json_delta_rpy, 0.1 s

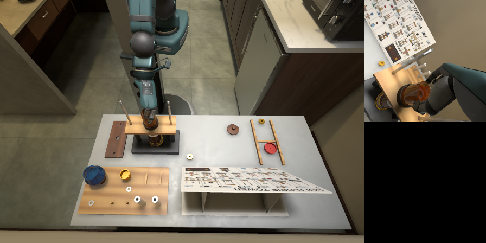R 130 -484 250, -21 -9 -97, 42 -91 0, 30, tips 15 16 124, 15 76 125, 7 45 62. Base. Camera 336 -812 787, -12 52 -85, 97 22 -1

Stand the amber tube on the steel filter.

{"arm": {"grip": 0.15, "thumb": {"thumb_x": -1.0, "thumb_y": -4.5, "thumb_z": 0.8}, "index": {"index_x": -1.0, "index_y": 4.6, "index_z": 0.8}}}
